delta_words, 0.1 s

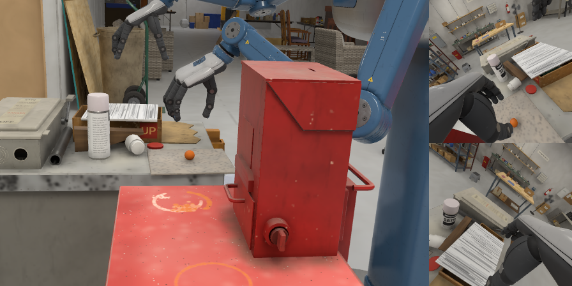R -248 212 1767, 0 100 0, -99 0 -13, 136, tips 21 -15 175, 30 148 177, 6 149 178, -18 150 173, -40 147 146. L -55 342 1480, -2 98 18, 99 -1 13, 68, tips 21 -22 177, 29 -110 178, 6 -111 178, -18 -112 173, -39 -115 155. Camera 1302, 1 28 96, 100 -4 0

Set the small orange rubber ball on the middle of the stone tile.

done
